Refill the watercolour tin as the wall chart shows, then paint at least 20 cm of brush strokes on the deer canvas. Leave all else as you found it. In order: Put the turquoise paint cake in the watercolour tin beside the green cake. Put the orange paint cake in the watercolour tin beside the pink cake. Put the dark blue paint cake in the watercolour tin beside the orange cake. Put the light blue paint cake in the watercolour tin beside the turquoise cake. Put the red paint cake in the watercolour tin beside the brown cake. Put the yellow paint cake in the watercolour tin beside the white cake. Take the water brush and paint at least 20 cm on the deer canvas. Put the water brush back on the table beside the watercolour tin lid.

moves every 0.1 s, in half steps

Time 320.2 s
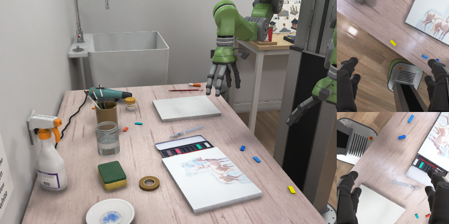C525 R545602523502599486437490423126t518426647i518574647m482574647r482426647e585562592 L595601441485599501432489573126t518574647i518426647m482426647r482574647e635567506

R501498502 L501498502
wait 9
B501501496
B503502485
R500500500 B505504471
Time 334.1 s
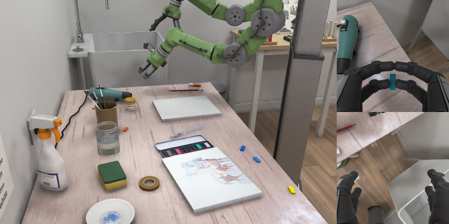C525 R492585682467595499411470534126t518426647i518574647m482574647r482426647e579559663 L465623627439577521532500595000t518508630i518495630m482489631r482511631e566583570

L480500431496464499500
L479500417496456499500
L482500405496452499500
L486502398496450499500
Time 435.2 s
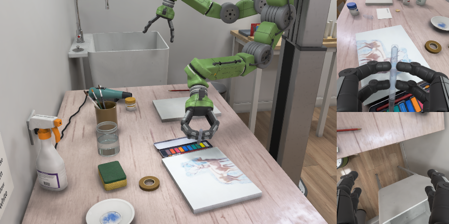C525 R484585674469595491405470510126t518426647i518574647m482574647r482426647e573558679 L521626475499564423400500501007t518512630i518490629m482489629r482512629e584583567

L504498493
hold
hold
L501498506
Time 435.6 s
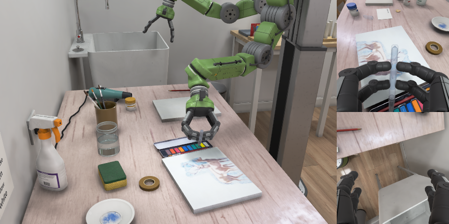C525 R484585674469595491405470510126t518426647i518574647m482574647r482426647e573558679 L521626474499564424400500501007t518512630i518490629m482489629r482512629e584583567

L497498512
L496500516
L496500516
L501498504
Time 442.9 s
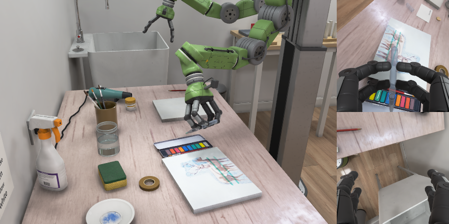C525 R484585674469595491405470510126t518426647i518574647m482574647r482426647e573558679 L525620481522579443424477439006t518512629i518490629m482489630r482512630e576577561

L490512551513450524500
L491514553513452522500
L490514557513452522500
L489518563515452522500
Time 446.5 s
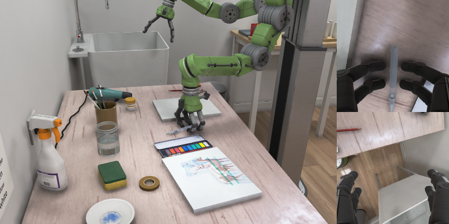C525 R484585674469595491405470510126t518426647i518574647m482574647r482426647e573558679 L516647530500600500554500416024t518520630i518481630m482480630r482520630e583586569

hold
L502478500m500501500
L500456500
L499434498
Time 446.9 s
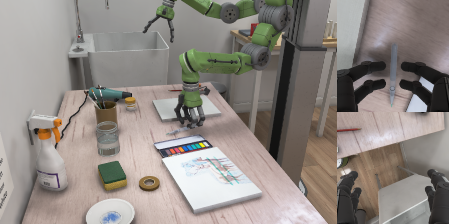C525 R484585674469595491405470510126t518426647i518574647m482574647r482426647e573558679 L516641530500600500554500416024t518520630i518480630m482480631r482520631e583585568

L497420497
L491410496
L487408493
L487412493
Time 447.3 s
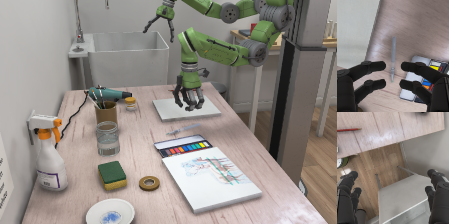C525 R484585674469595491405470510126t518426647i518574647m482574647r482426647e573558679 L513621529499600500554500416024t518520630i518480630m482480631r482520631e579581566

L489422493
L491440496
L495456497
L499476498
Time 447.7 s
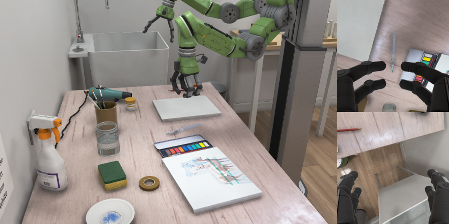C525 R484585674469595491405470510126t518426647i518574647m482574647r482426647e573558679 L511609527500600500554500416024t518520630i518480630m482480631r482520631e575574564

L502492500
hold
hold
hold
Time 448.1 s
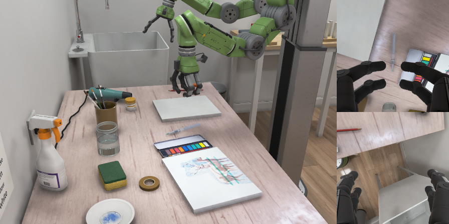C525 R484585674469595491405470510126t518426647i518574647m482574647r482426647e573558679 L511609527500600500554500416024t518520630i518480630m482480631r482520631e574573564

hold
hold
hold
hold
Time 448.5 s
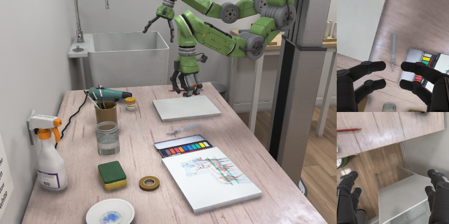C525 R484585674469595491405470510126t518426647i518574647m482574647r482426647e573558679 L511609527500600500554500416024t518520630i518480630m482480631r482520631e574573564

done
